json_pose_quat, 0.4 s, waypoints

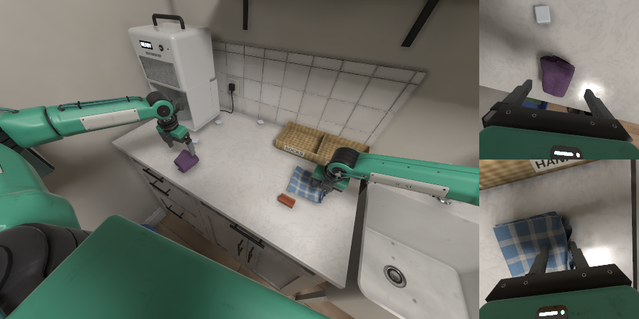R 603 -133 15, 23 0 -97, -18 -98 -4, 44. L 513 455 108, 11 -2 -99, -6 -100 1, 108. Base. Head 22 46. Camera 129 32 577, 64 26 -72, 37 -93 0
{"right": {"position": [0.603, -0.133, 0.015], "rotation": [0.012, -0.989, 0.090, -0.117], "gripper": 0.044}, "left": {"position": [0.513, 0.455, 0.108], "rotation": [0.007, 0.998, -0.031, 0.056], "gripper": 0.108}, "base": [0.000, 0.000, 0.000], "head": [0.384, 0.803]}

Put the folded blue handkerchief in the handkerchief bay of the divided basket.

{"right": {"position": [0.607, -0.120, 0.013], "rotation": [0.040, -0.988, 0.090, -0.119], "gripper": 0.025}, "left": {"position": [0.514, 0.454, 0.108]}, "head": [0.382, 0.803]}
